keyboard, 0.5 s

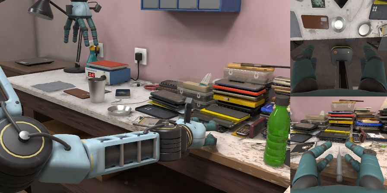R 159 316 802, 51 18 84, 86 -1 -52, 30, tips 19 -23 131, 19 23 131, -19 23 131, -19 -23 131. L -228 119 1134, 0 100 0, 71 0 -71, 112, tips 19 66 131, 19 -66 131, -19 -66 131, -19 66 131. Camera 1070, 0 27 96, 100 -1 0

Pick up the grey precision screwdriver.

R> a1 f3 s1 i1 l1 x1
